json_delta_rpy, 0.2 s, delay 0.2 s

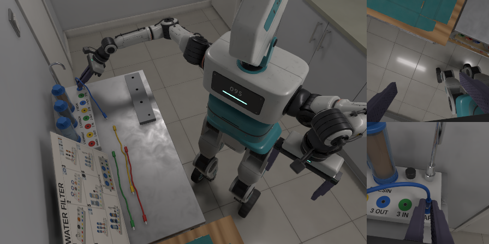R 322 -752 921, 61 -36 -70, -51 -86 -1, 11. L 325 297 1228, 0 0 -100, 0 -100 0, 128. Base. Camera 770 267 1962, -46 -36 -81, -63 78 0

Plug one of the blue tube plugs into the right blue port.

{"right": {"position": {"x": 0.0, "y": 0.1, "z": -0.3}, "rotation": {"roll": 0.1, "pitch": -0.1, "yaw": 0.0}, "grip": 0.00}}
